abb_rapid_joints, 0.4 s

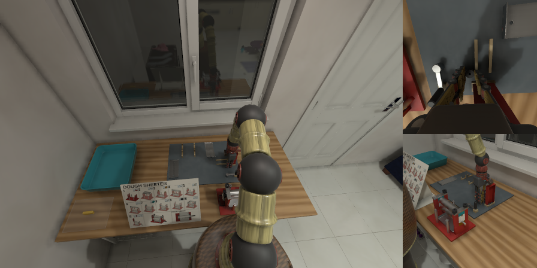R joints 33 46 34 76 1 23 -100, 532 -324 39, 0 0 -100, 92 -40 0, 23. Torso joints 380. Base. Camera 50 150 1090, 60 -31 -74, -46 -89 0
MoveAbsJ [33.0,46.3,33.8,76.3,0.6,23.3,-100.1], vmax, fine, tool0;
g_MoveTo 22.7;
Set_torso [379.6];
Set_base [0.0,0.0,0.0];

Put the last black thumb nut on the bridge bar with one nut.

MoveAbsJ [33.1,39.2,34.1,81.5,0.7,24.5,-102.4], vmax, fine, tool0;
g_MoveTo 0.2;
Set_base [-0.2,0.0,0.0];
